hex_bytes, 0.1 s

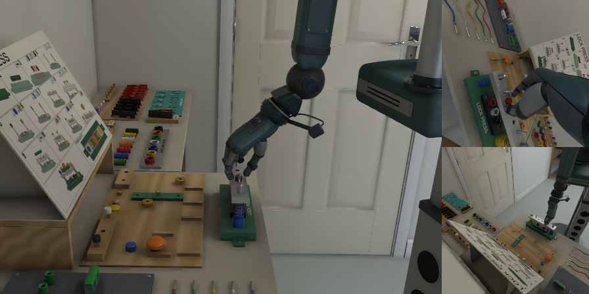R 50 446 973, -14 95 27, -89 0 -45, 11, tips 15 28 124, 16 66 125, 6 43 70. Base. Camera 558, 1 37 93, 100 -3 0

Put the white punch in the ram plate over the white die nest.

7B58AE7CF7F97F27E4E018008008008008008008027FF80C800800800
